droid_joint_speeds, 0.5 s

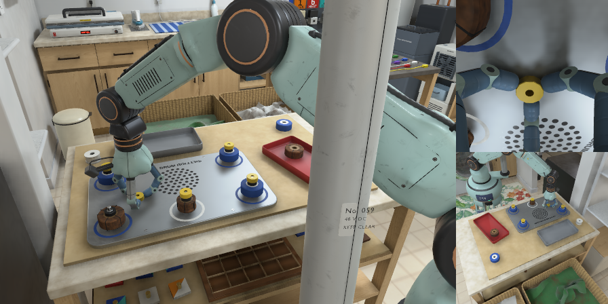R joints -54 49 69 -10 57 57, 341 513 20, 0 0 -100, 100 4 0, 24, tips 0 -24 132, 16 10 132, -16 8 132. Torso joints 225. Base. Camera -303 317 524, 86 -3 -50, -4 -100 0

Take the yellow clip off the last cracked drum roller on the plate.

[-0.01, -0.04, 0.01, 0.00, 0.04, 0.01, 0.75, 0.000, -0.008, 0.004, 0.005, 0.002, -0.004, -0.005, 0.004, -0.003, 0.000, 0.000, 0.000, 0.000]
